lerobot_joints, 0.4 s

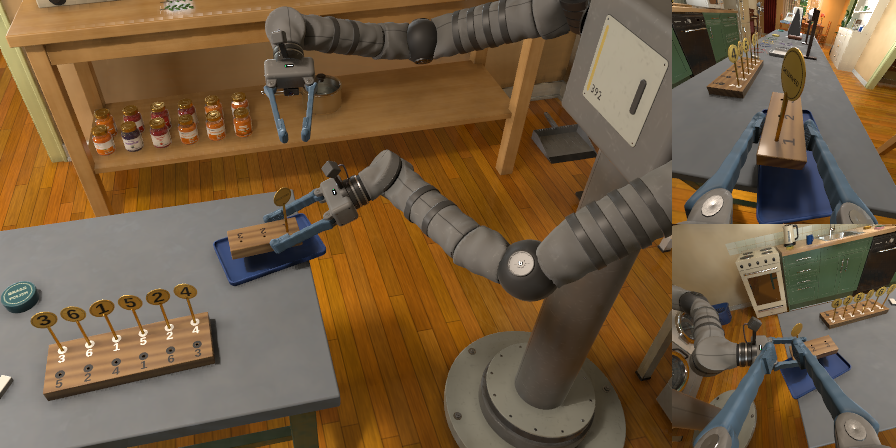R joints 57 33 -34 68 -100 98 85, 659 -149 1049, 8 90 -42, 100 -9 0, 25. L joints 52 3 -74 76 8 -88 -74, 721 -43 895, 93 9 -35, 8 -100 -4, 59. Camera 739 779 1693, -12 -71 -69, -98 18 -2
{"right_j1.pos": 57.4, "right_j2.pos": 33.3, "right_j3.pos": -34.2, "right_j4.pos": 67.5, "right_j5.pos": -100.4, "right_j6.pos": 97.9, "right_j7.pos": 85.0, "right_grip.pos": 20, "left_j1.pos": 51.8, "left_j2.pos": 3.2, "left_j3.pos": -74.3, "left_j4.pos": 75.6, "left_j5.pos": 7.5, "left_j6.pos": -87.5, "left_j7.pos": -74.4, "left_grip.pos": 47}

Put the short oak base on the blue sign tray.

{"right_j1.pos": 57.5, "right_j2.pos": 35.5, "right_j3.pos": -34.1, "right_j4.pos": 67.5, "right_j5.pos": -99.3, "right_j6.pos": 100.1, "right_j7.pos": 83.2, "right_grip.pos": 20, "left_j1.pos": 49.2, "left_j2.pos": -10.3, "left_j3.pos": -73.4, "left_j4.pos": 55.7, "left_j5.pos": 0.3, "left_j6.pos": -90.7, "left_j7.pos": -62.5, "left_grip.pos": 40}
